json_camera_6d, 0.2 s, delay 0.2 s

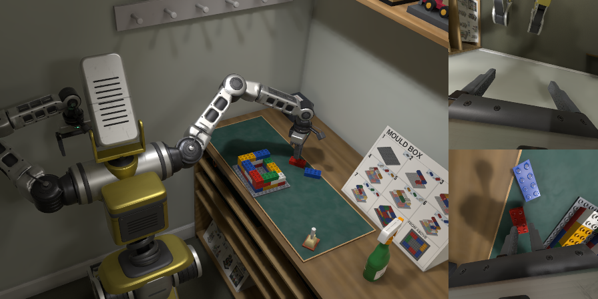R 294 17 1826, -3 78 63, -46 55 -70, 23. L -518 -6 1644, -3 78 63, -89 27 -38, 110. Base. Camera 1216, 3 -78 -63
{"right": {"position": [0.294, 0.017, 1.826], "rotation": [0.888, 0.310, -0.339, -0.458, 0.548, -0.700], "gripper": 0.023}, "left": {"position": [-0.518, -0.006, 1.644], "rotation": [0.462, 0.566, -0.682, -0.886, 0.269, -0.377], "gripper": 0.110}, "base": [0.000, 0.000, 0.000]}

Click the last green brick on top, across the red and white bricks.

{"right": {"position": [0.227, 0.025, 1.738], "rotation": [0.889, 0.309, -0.338, -0.457, 0.549, -0.700], "gripper": 0.000}, "left": {"position": [-0.518, -0.006, 1.644], "rotation": [0.462, 0.566, -0.682, -0.886, 0.270, -0.377], "gripper": 0.110}, "base": [0.000, 0.000, 0.000]}
